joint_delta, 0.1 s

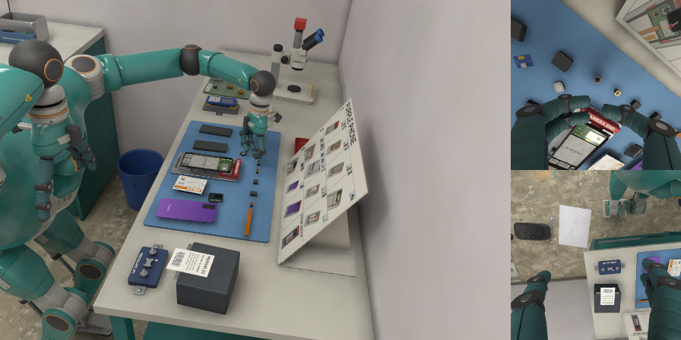R joints 142 95 -61 125 136 -112 -16, 308 -251 275, 0 0 -100, 0 100 0, 126, tips 0 -75 146, 12 74 147, -12 74 147. L joints 106 66 -63 81 -86 97 -15, 588 255 56, -4 -3 -100, 57 -82 0, 14, tips 0 16 129, 12 -15 131, -12 -15 131. Torso joints 362. Base. Camera 694 -777 782, -7 79 -60, 98 15 9

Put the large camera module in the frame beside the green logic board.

L503492494479482504396501t500500500
